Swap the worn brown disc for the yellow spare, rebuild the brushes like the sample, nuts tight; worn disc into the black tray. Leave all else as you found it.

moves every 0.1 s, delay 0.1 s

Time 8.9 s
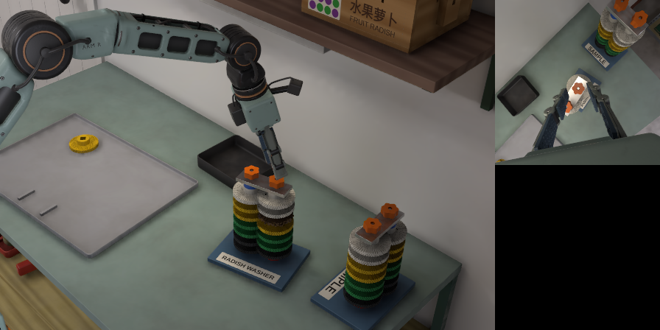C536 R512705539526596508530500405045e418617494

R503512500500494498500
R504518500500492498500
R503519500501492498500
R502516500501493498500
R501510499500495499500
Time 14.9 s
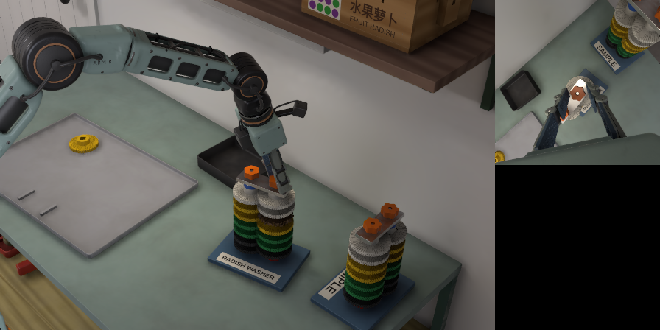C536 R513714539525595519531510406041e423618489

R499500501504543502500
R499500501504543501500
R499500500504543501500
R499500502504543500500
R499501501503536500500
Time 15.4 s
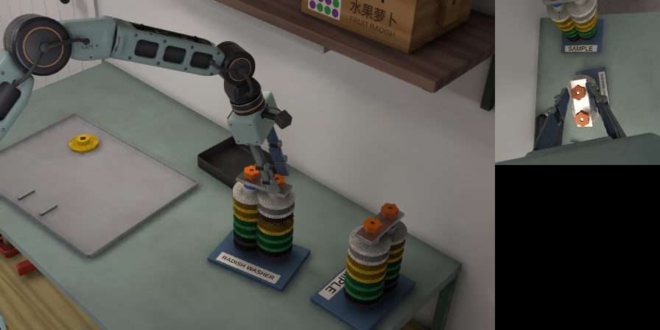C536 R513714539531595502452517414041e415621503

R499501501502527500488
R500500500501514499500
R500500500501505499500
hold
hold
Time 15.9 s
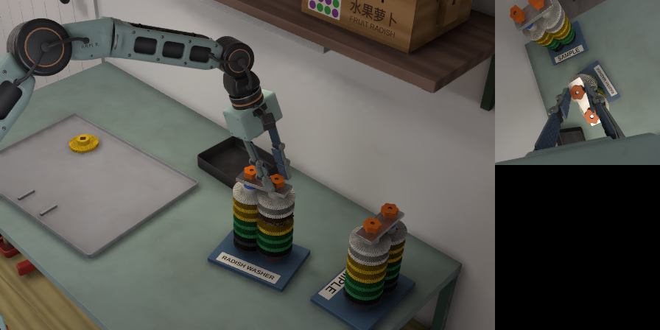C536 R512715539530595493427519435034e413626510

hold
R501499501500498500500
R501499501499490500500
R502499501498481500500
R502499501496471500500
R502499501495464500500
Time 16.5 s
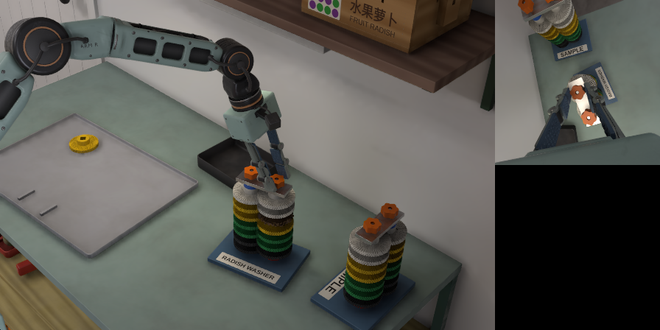C536 R512715539531595497440517422033e413625508

R503499500495460500500
R503499500495460499500
R503499500494459498500e508493481
R502499501494459498500
R502499501495459497500
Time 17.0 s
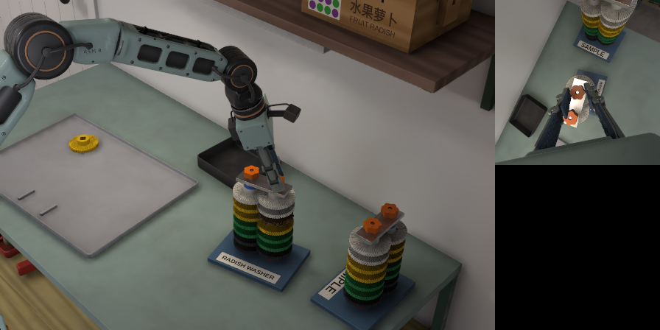C536 R513715539529595511507509401033e417619497

R502499500496459497500
R502499500496460496500
R502499500495459496500
R502500500496459495500
R501500500496459495500
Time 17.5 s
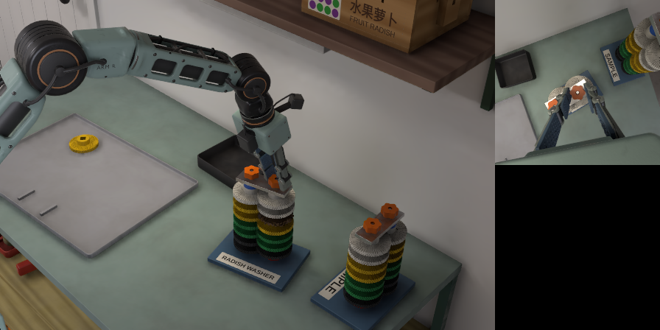C536 R513714539520595523573501432032e425619486

R501501500496460494500
R501501500497459494500
R501501500498459493500
R501501500498461493500
R501501500499461493500
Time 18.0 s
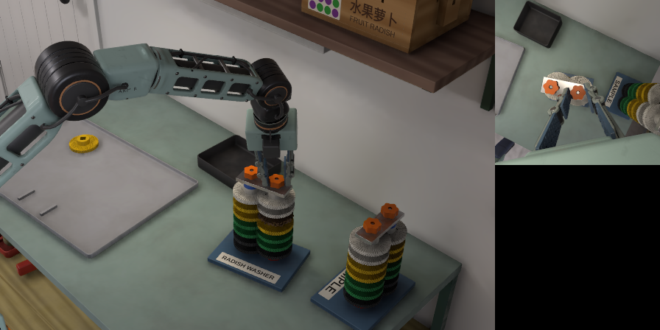C536 R513714539507595530600492500033e433624478

R501501499500460493500
R501501499501460493500
R501501499501461493500
R501501499501468493500
R501501500501475494510
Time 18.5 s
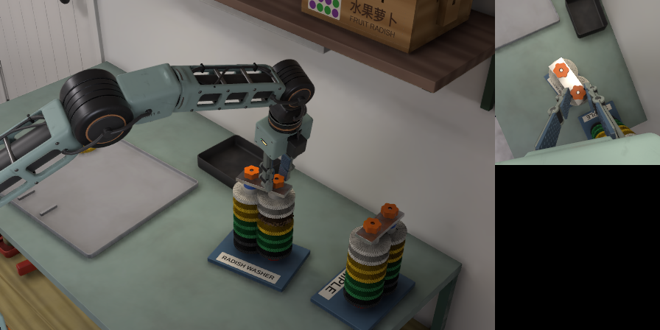C536 R513714539493595530574485565033e442634475

R501501500501487496508
hold
R500500500501499499500
hold
hold
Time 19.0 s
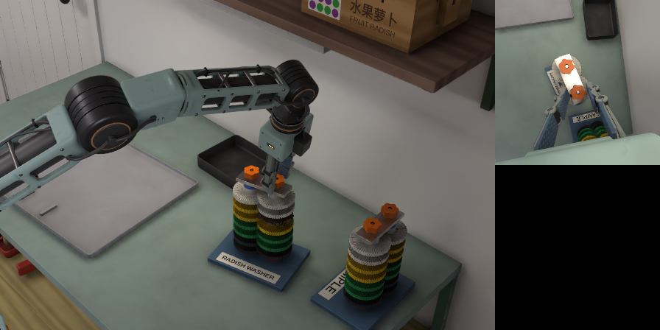C536 R513714539492595530561481577042e443636475

hold
R500500500500510502500
R500500500499522503500
R500499501499532504500
R499499501500539505500
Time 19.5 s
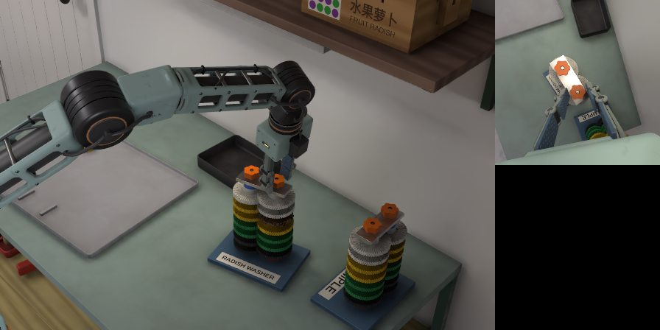C536 R513715539496595530577483562042e442634474

R500499501501543505500
R500499500501543505500
R500499500501544505500
R500500501502543505500
R501500501502544505500
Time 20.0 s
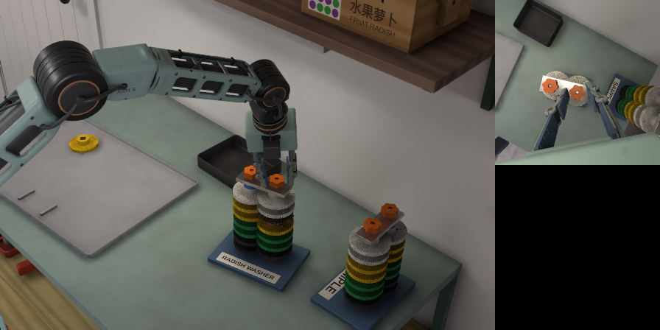C536 R513714539512595529599492487042e433623477

R501499500503543505500
R500500500503543505500
R500499500504544504500
R499500501504544504500
R500499500504544503500
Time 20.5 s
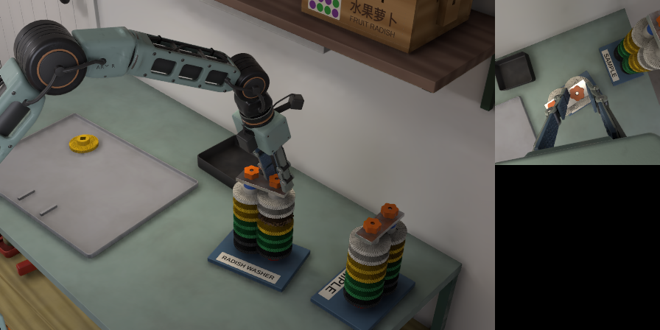C536 R513714539524595520559502419042e424618486

R500500500505543503500
R499500501505543502500
R499500500505543502500
R499500501505543501500
R500500500506543500500
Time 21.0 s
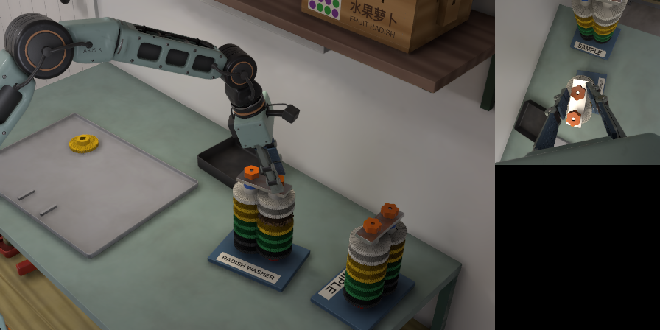C536 R513714539530595506482512402042e417620499

R499500501506542500500
R499500500505535500500
R500501501503527500489
R500500500501514500500e497508511
R500500500501505500500
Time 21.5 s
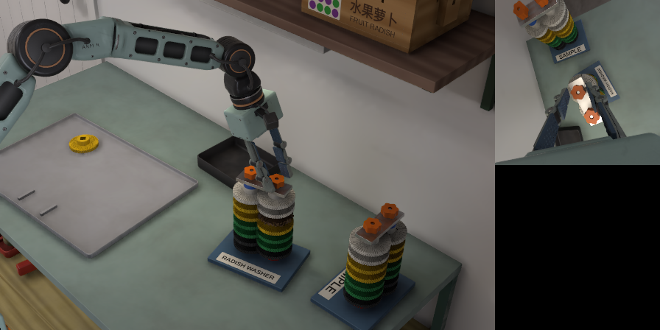C536 R513714539530595494428518433038e414626509

hold
R501500501500498499500
R501500501499491499500
R501500501498482500500
R502500501497471500500
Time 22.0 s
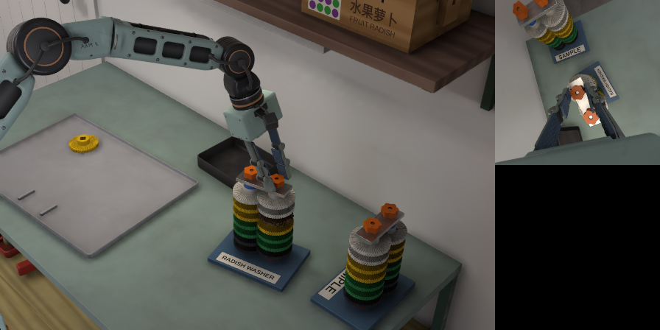C536 R512715539530595495433518428034e413626510

R502500501495463500500
R502500501494460499500
R502499501494459499500
R502499500495459499500
R502499500495459498500
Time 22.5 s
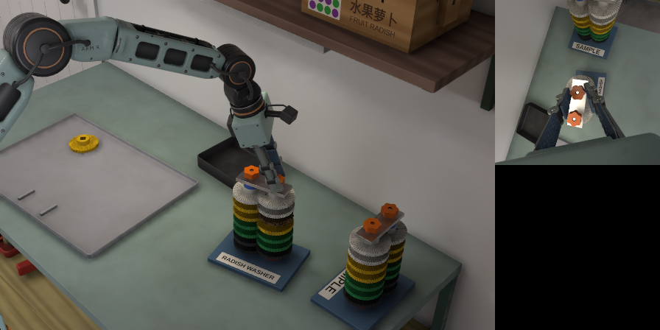C536 R513715539530595508493510401033e416620500

R502500500495460497500
R502500500495460497500
R502500500495459497500
R502500500496460496500
R501500500496459496500
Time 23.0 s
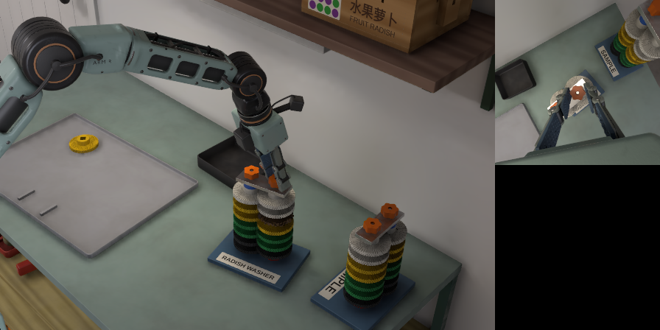C536 R513714539523595520562502422033e423618489

R501501500496460495500
R501501500497460495500
R501501499497460495500
R501501499497459494500
R501501499498459493500
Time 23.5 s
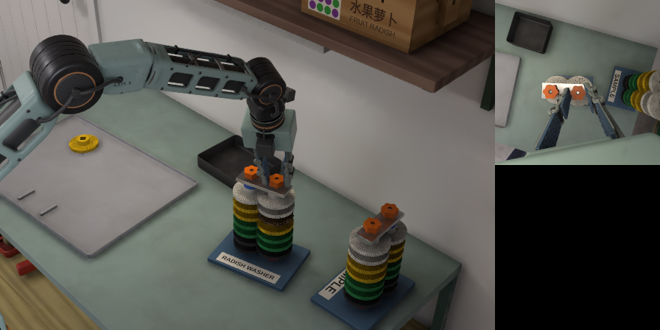C536 R513714539510595529598494484033e431622479

R501501499499459493500
R501501499499459493500
R501501499500460493500
R501501499501462493500
R501501499501468494500
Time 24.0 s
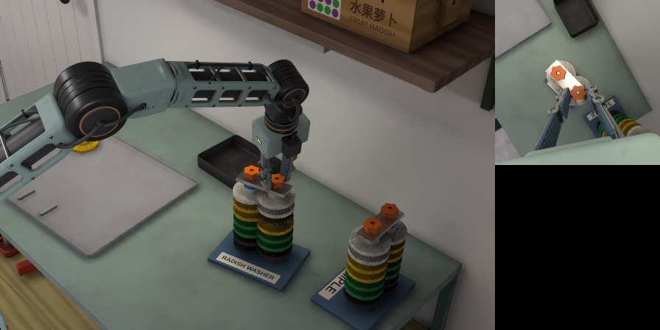C536 R513714539496595531582485555033e440631475

R501501499501476495510
R501501499501486497508
hold
R500500500500499499500
hold
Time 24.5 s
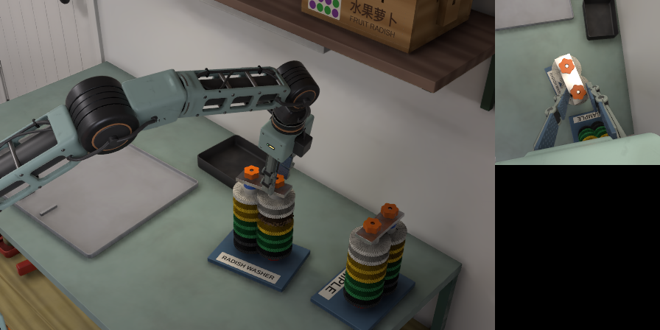C536 R513715538492595530562481576042e444636475

hold
hold
R500500501500510501500
R500500501500521503500
R500499501500532504500
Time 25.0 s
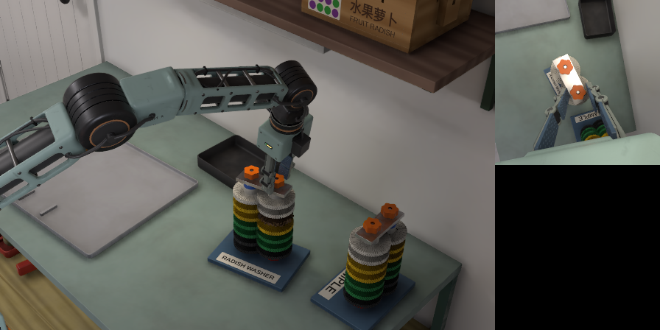C536 R513715539494595530569482570042e443635474

R500499500500539505500
R500499501500543505500
R500499501501543505500
R501500501501543505500
R501499500502544506500
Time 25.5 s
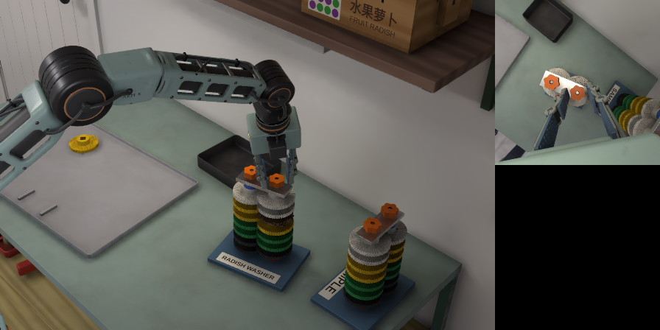C536 R513714539508595530599490504042e435625476

R500499500503544505500
R500499500503544505500
R500500500503543505500
R500500501503543504500
R500500500504543503500
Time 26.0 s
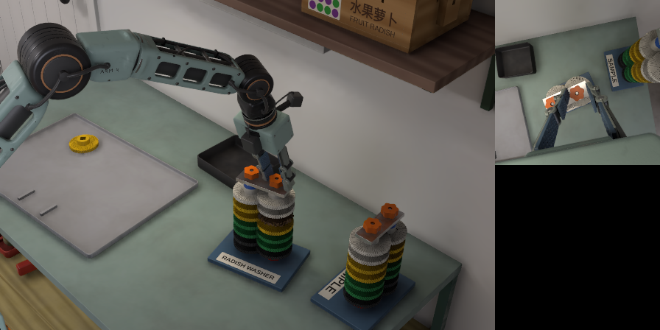C536 R513714539521595522572500430042e426619484

R500499501505544503500
R500500500505543503500
R500500500505544502500
R499500500505543502500
R499500501505542502500
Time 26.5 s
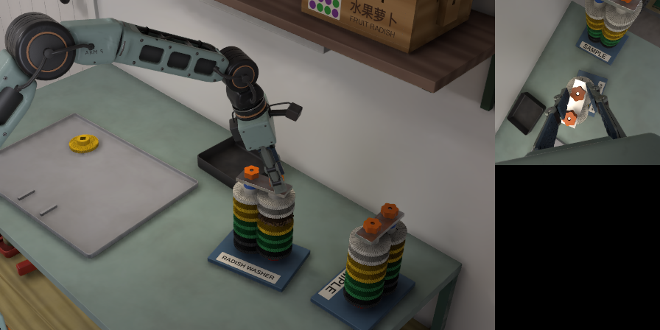C536 R513714539530595509498510401042e418619496

R499500501505543501500
R499500501505542500500
R499500501505536499500
R499501500504527499489
R499501499502514500500
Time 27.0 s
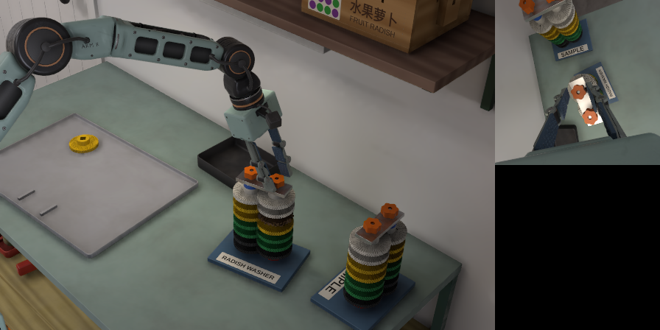C536 R513714539531595495432518429042e414625508

R500500500
hold
R501499501500498499500
R501499501499491500500
R502499501498482500500
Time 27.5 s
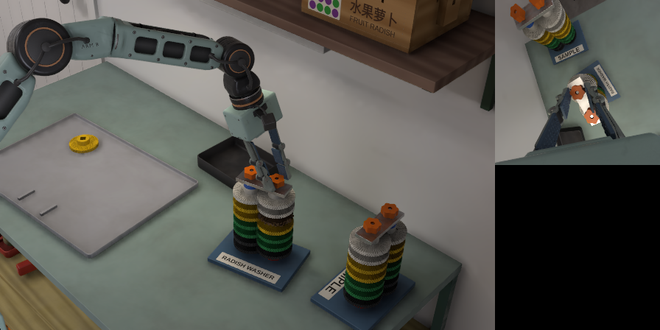C536 R512715539530595494428519433034e413626509

R502499500496471500500
R502499500495463500500
R502499500495460500500
R503499500495460499500
R503499500494459498500e508493482
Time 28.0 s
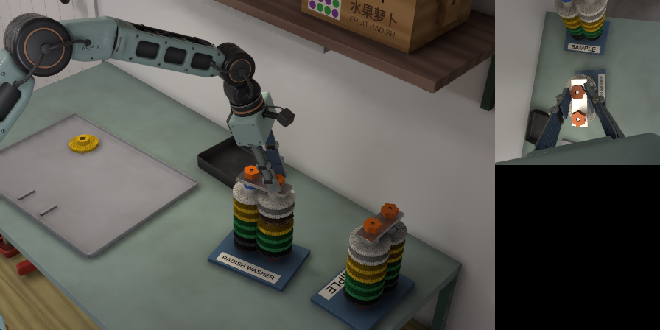C536 R512715539530595506478513403033e416621501

R503499500495460498500
R502500500495459497500
R502500500495460497500
R502500500495460497500
R502501500496459496500
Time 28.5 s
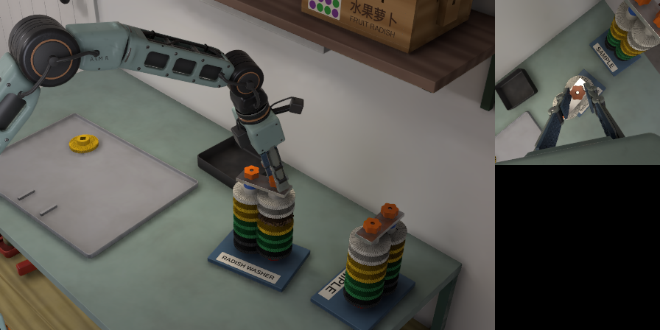C536 R513714539525595518549504413033e421618491

R501501500496459495500
R501501500496460495500
R501501500497460495500
R501501499497460495500
R501501499497460494500
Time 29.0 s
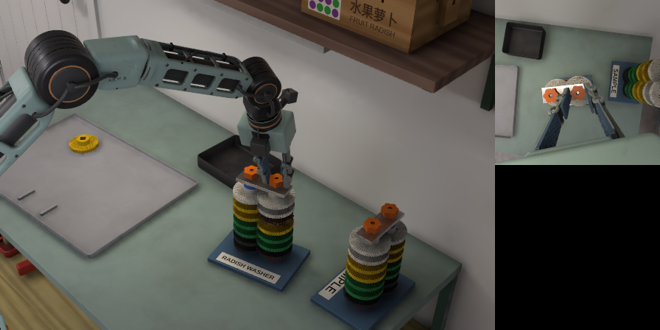C536 R513714539513595528595496470033e430620481

R501501499498459493500
R501501499499460493500
R501501499499461494500
R501501499499461494500
R501501499500461493500
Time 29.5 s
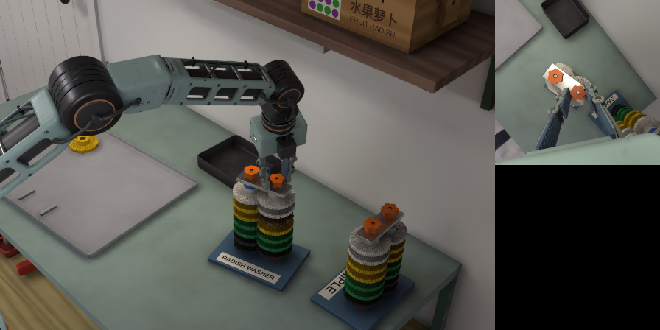C536 R513714539499595531590487542033e438628475

R501501499501467494500
R501501499501476495508
R501501499501486497500
hold
hold
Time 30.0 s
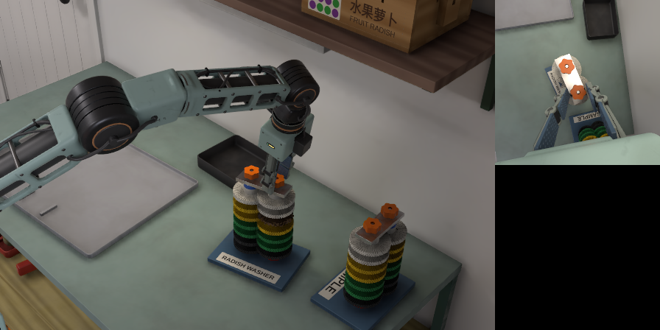C536 R513715538492595529562482577042e444637475

R500499501
hold
hold
hold
R500500500500510501500
R500500500500521502500
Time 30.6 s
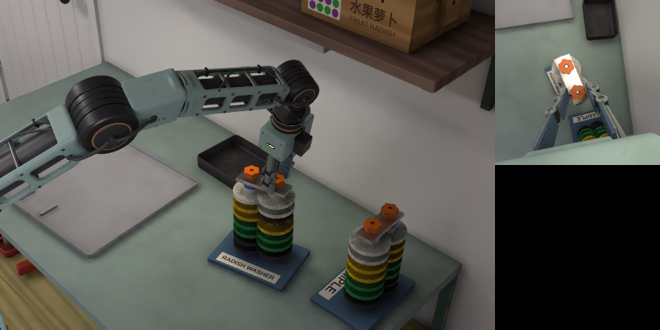C536 R513714539492595530562481576042e443636475

R499499500500532504500
R500499501500540505500
R500499501500542505500
R500500501501543506500
R500500500501544506500
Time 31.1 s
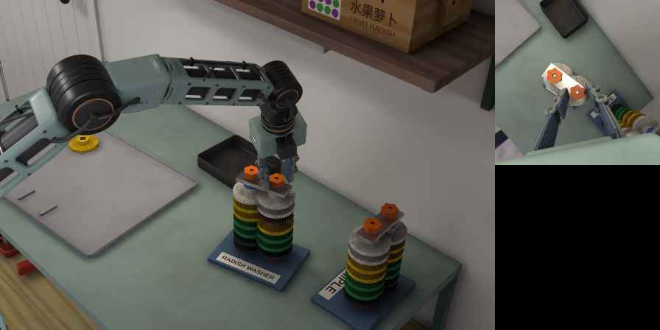C536 R513714539504595531595487528042e437627475

R500499500502543505500
R500499501502543505500
R500499501503543505500
R500500501503543504500
R500499500503542504500
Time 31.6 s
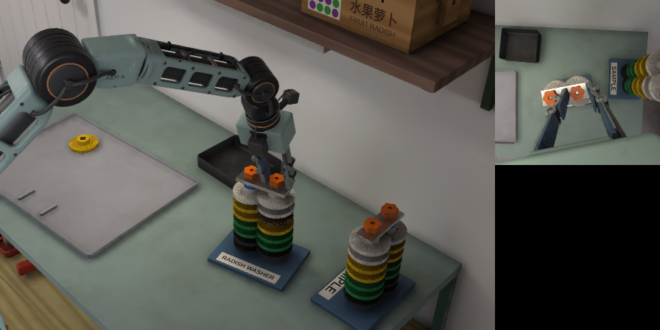C536 R513714539518595525586497449042e428619482

R500500500504542504500
R500500500505543503500
R500500500505544503500
R500499500505543502500
R500500500505544502500
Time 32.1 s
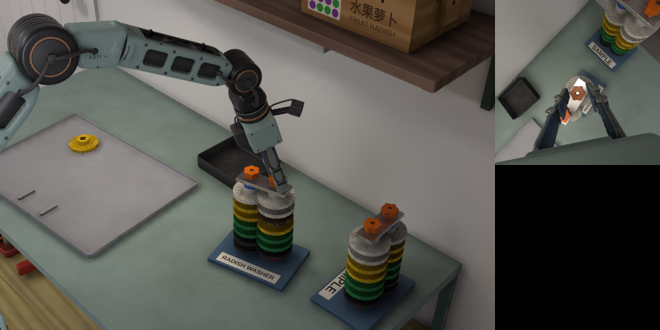C536 R513714539528595514523508403042e420618493

R499501501505543501500
R499500501505543500500
R499500501506542500500
R499500500505536500500
R499501500503527500489
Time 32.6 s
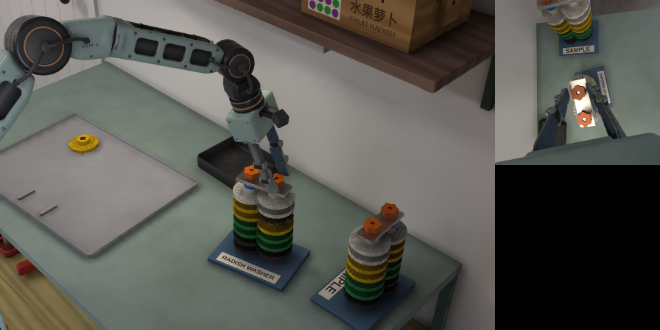C536 R513714539531595499446517417042e414623506

R500500501502514500500
R500500501501505500500
hold
R501499501500498499500
R501499500499491499500
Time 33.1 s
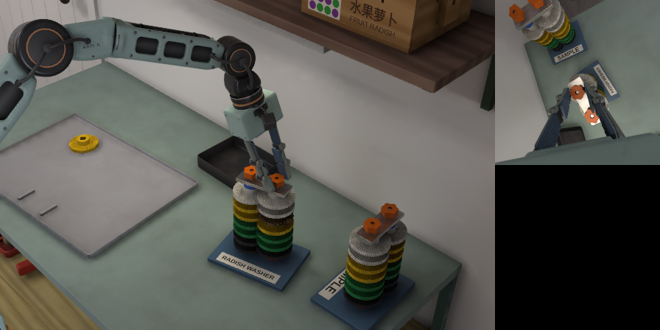C536 R512715539530595493427518435034e414626509

R502499500498481500500
R502499500496471500500
R502499500495464500500
R503499500495460499500
R503499500495460499500
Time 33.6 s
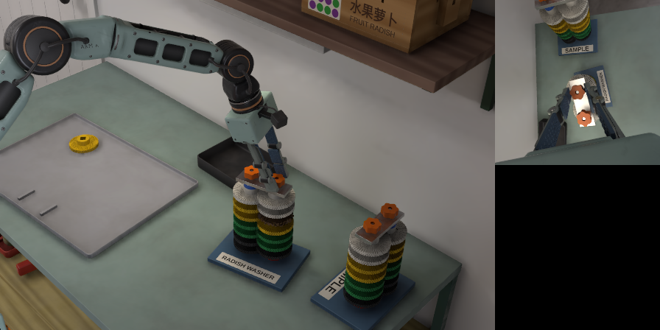C536 R512715539531595501458515411033e415622504

R503499500494460498500
R503499500494460498500
R503500500495460498500
R502500500496460497500
R502500500496459496500e512500482
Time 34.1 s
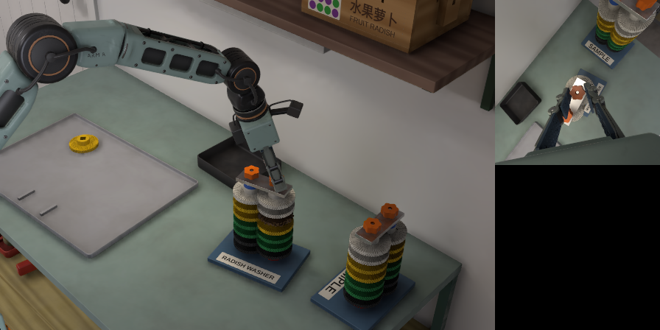C536 R513714539527595514529506404033e420618492

R502501500496460496500
R502501500496460496500
R501501500496460495500
R501501500496460494500
R501501500497460494500
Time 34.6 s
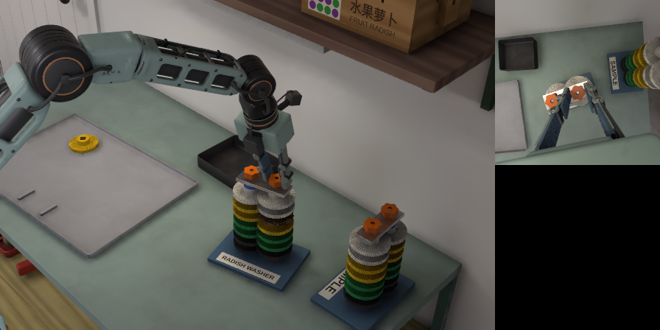C536 R513714539517595526586498450033e428619482

R501501499497459494500
R501501499498460494500
R501501499499460494500
R501501499499460493500
R501501499500460493500
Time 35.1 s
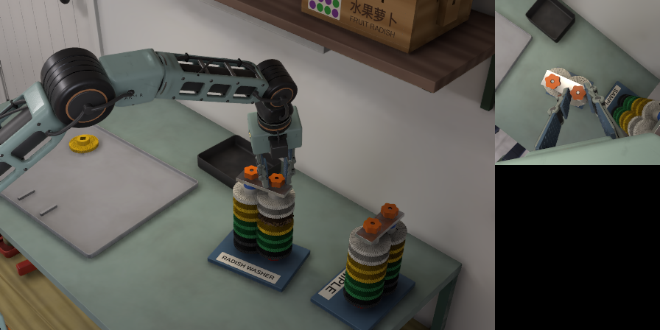C536 R513714539503595531597490521033e437627476

R501501499500462494500
R501501499501468494500
R501501499501477495508
R501501499501487497500
hold
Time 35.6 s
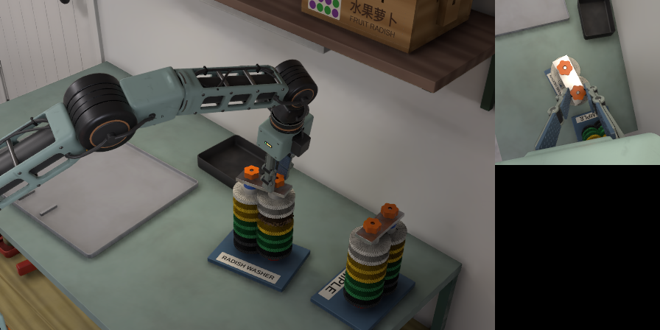C536 R513714539492595530565482574035e443636475

hold
hold
hold
R500500501500510501500
R500500501499521503500
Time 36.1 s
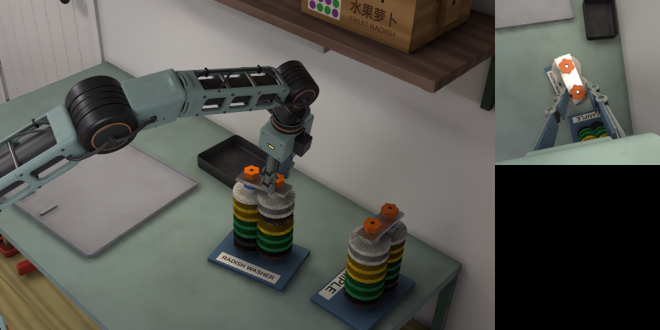C536 R513714539492595530562481576042e443636474

R499499501499532504500
R500500501500540505500
R500499501501543505500
R500499500501543505500
R500499500501544505500
